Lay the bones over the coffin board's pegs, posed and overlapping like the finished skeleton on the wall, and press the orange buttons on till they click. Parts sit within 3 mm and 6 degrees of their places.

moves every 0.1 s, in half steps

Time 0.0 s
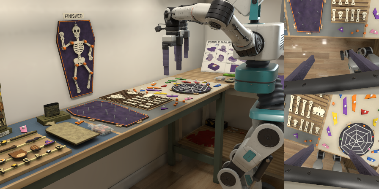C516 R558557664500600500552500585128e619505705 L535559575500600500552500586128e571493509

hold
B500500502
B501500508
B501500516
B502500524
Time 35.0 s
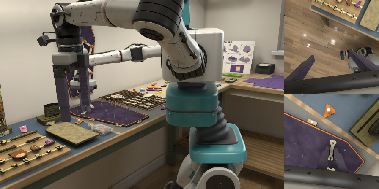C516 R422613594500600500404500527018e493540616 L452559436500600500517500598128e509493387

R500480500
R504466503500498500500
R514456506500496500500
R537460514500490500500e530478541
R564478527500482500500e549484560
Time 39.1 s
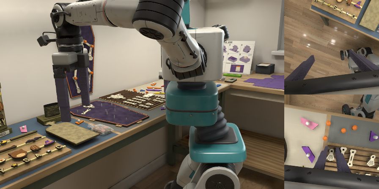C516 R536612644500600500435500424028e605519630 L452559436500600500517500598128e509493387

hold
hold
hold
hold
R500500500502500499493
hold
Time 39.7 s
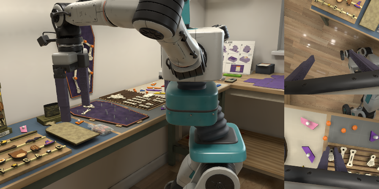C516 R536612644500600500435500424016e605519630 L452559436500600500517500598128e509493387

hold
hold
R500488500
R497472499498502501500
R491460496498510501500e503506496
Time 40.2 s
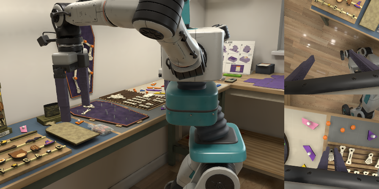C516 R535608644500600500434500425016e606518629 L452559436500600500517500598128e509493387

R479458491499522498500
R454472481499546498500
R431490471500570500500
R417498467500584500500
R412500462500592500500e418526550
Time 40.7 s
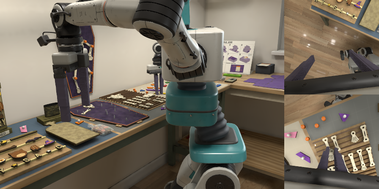C516 R519603637500600500404500473016e595521637 L452559436500600500517500598128e509493387

R410500462500596500500
R408500462500596500500
R408500462500596500500
R408502462501596502500
R408500462501596502500
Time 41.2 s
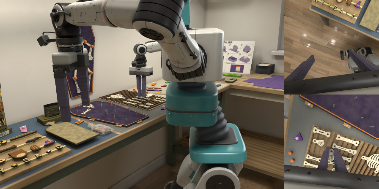C516 R494603626500600500419500559016e568528648 L452558436500600500517500598128e509493387

R411500463500596500500
R410500462500596500500
R410502462501596502500e401512493
R411506463501594502500
R412512465501592502500
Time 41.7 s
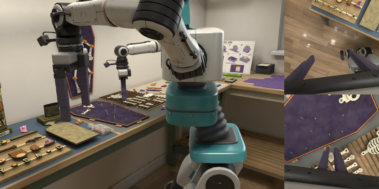C516 R469604616501600500495500600016e540533647 L452558436500600500518500598128e509493387

R425516469500580500500
R442514476501562502500
R466510486499538503500
R486506494499516503500
hold
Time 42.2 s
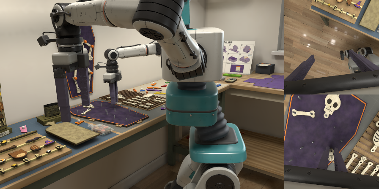C516 R458607612500600500535500594016e527536643 L452559436500600500518500598128e509493387

hold
R500500500
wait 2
R500502500500502500500
R500504500500504500500
R500508500
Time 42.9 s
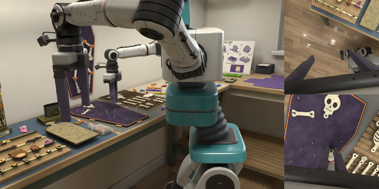C516 R458607612500600500536500593016e527536643 L452559436500600500517500598128e509493387

R503510501
R503514501
R500516500
R497516499
R500514500
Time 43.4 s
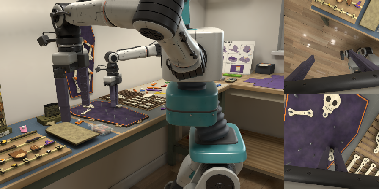C516 R458611612500600500536500593016e527537642 L452559436500600500517500598128e509493387

R500510500
R500508500
R500504500
hold
hold
R500502500500502500510
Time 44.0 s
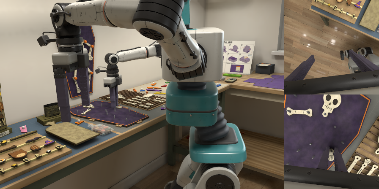C516 R458612612500600500536500593016e527538642 L452559436500600500517500598128e509493387

R500502500500502500508
hold
hold
hold
hold
R500492500
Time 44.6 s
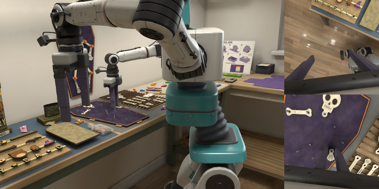C516 R458613612500600500537500593024e526538642 L452559436500600500517500598128e509493387

R500476500e498486501
R505462506e505480504
R520456517500504500500
R539464536500510500500
R565480559499516498500
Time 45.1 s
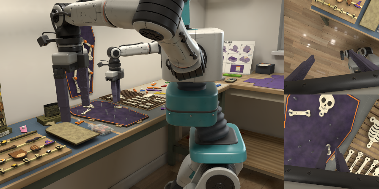C516 R462604616500600500540500591024e532534645 L452559436500600500517500598128e509493387

R582496574499518498491
R590502581500520500500
R593504582500522500500
R596510583500522500500
R588518578499522498500
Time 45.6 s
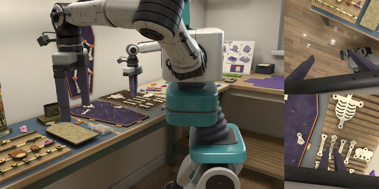C516 R484604635499600500556501583015e561529648 L452559436500600500517500598128e509493387

R576522566501518497500
R552520547502512499500
R526514525500506500500
R509508509
hold
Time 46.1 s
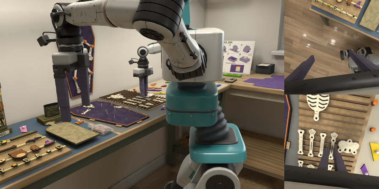C516 R499609648500600499565501576015e573526647 L452559436500600500517500598128e509493387

R501500502
hold
R500500500
R500504500
R500508500500502500500
R500512500
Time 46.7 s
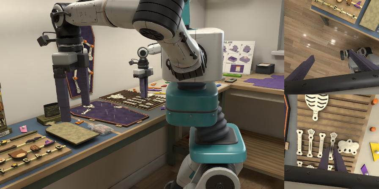C516 R499610648500600500566500575015e573526647 L452559436500600500517500598128e509493387

R500514500
R500512500
R500506500
R500502500
R500502500500500500491
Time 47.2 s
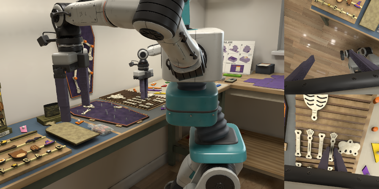C516 R499612648500600500566500575015e572526647 L452559436500600500517500598128e509493387

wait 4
R500500500500500500496
hold
hold
R500486500
R499472498500498500500
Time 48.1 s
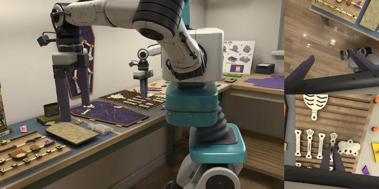C516 R499611648500600500566500575010e573526647 L452559436500600500517500598128e509493387

R497460490500488500500
R494458480500474500500
R491472462502450499500
R486490444500428500500
R483498432499414498500
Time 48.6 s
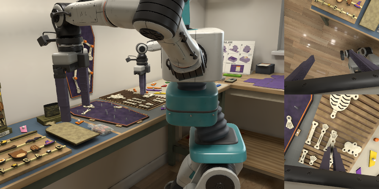C516 R497603640500600500535500594010e572526647 L452559436500600500517500598128e509493387

R482500428499408498500
R483502425500404500500
R483502425498404501500
R482500426498404501500
R482500426498404501500
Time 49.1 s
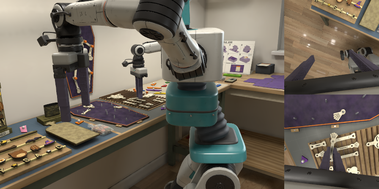C516 R492603620500600500448500585010e562529648 L452559436500600500517500598128e509493387

R482500426500404500500e443510503
R482500426500404500500e439506500
R482500426500404500500
R484502427499404498500
R484506427497406499500
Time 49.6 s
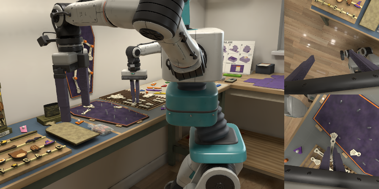C516 R487603600501600501401501510010e545533648 L452559436500600500517500598128e509493387

R482512428498408501500
R485514438498420501500
R488514452498438501500
R492512472498464501500
R496508488500484500500
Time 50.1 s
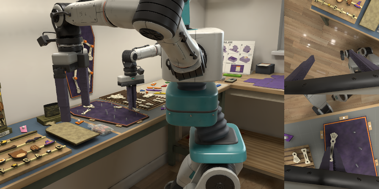C516 R484607585500600500415500448010e531537644 L452559436500600500517500598128e509493387

hold
hold
hold
R502502499
R504504498
R503506501e500494500
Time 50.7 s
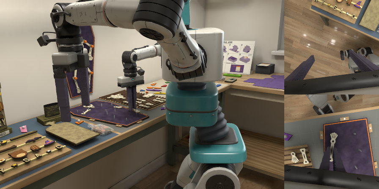C516 R484607585501600500416500446010e530537644 L452559436500600500517500598128e509493387

R501510502
R500512500
R500516500
R500516500
R500514500
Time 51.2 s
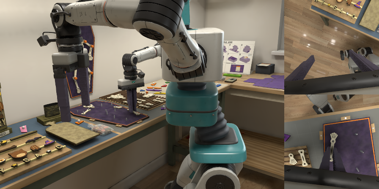C516 R484611585501600500416501446010e530537644 L452559436500600500517500598128e509493387

R500510500
R500506500
hold
R500502500
hold
hold
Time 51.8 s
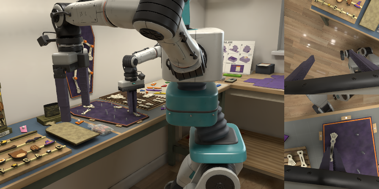C516 R484612585500600500416500446010e530538644 L452559436500600500517500598128e509493387

R500502500500498500510
R500502500500500500508
hold
hold
hold
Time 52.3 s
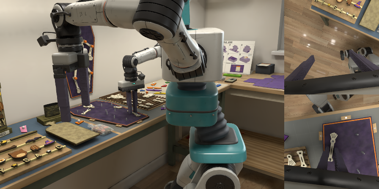C516 R484613585500600500416500446018e530538644 L452559436500600500517500598128e509493387

R500500500
R500492500
R500478500
R500464509500498500500
R500456522
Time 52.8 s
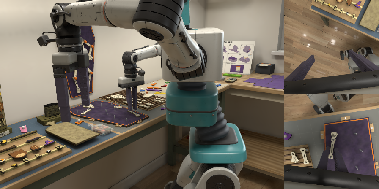C516 R484607586500600500416500446018e531537644 L452559436500600500517500598128e509493387

R504462550500494500500
R510480579500490500500
R518496599500490500505
R528500605500488500500
R540500601500488500500
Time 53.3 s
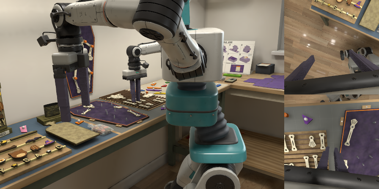C516 R489603610500600500421500438018e551532648 L452559436500600500517500598128e509493387

R549500594500488500500
R559500586502488499500
R570500578502486499500
R582506570500486500500e602478476
R592512563500488500500e604482466
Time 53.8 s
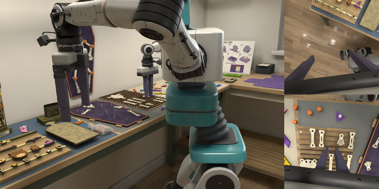C516 R508604631500600499429500429023e579525645 L452559436500600500517500598128e509493387

R590516552500488500500
R584522539502490499500
R563520526502492499500
R533514512
R513508502
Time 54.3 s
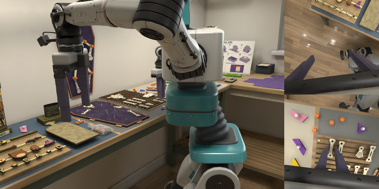C516 R525608639500600500434500425023e597521636 L452559436500600500517500598128e509493387

hold
R500500500
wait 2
R500504500
R502510499
R502514499
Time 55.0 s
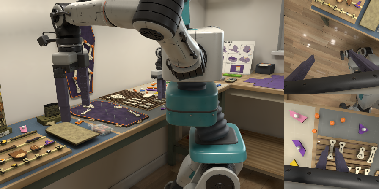C516 R525610639500600500434500425023e597520636 L452559436500600500517500598128e509493387

R500514500
R500510500
hold
hold
R501500502500500500484
hold
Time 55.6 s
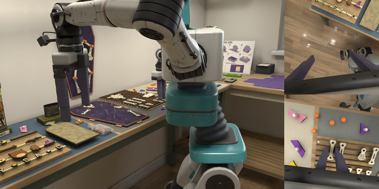C516 R525612639500600500434500425023e596520637 L452559436500600500517500598128e509493387

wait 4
R500500500500500500496
hold
hold
R499486498
R497470499500502500500
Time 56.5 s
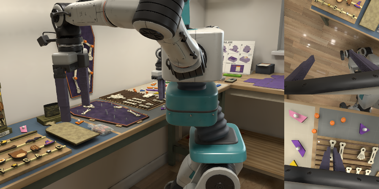C516 R525610639500600500434500425010e597520636 L452559436500600500517500598128e509493387

R482458496500512500500
R464458492500528500500
R431474484500552500500
R402492477500574500500
R387500474500588500500
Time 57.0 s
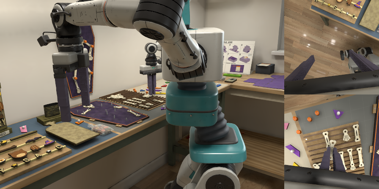C516 R508603635500600500408500462010e585523643 L452559436500600500517500598128e509493387

R380502473500594500500
R379500471500596500500
R379500471501598502500
R377500472501598502500e374520501
R377502472501596502500e376518488
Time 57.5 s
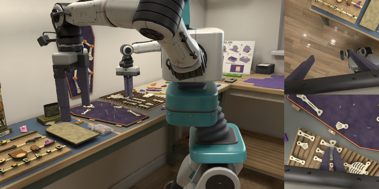C516 R474603628501600499413501550010e550531648 L452559436500600500518500598128e509493387

R377504472503596501500e380518477
R383512471501594502500e388520468
R396514473501582502500e404516464
R417516480501566502500e423512466
R449514488501542502500e457508478
